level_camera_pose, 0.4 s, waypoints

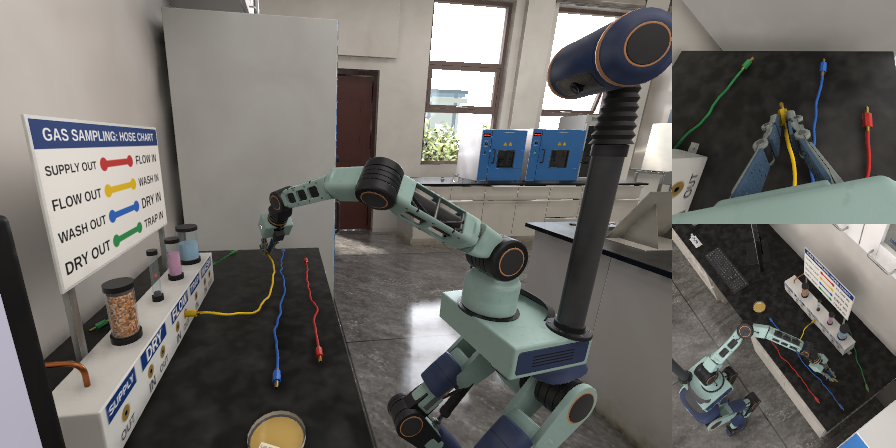R -244 381 1085, -33 76 55, 86 0 51, 14. Base. Camera 456, 0 25 97, 100 -2 0
R439595521467576555586500551014 B500500500

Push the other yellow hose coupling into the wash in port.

R435586509450577540562500578000
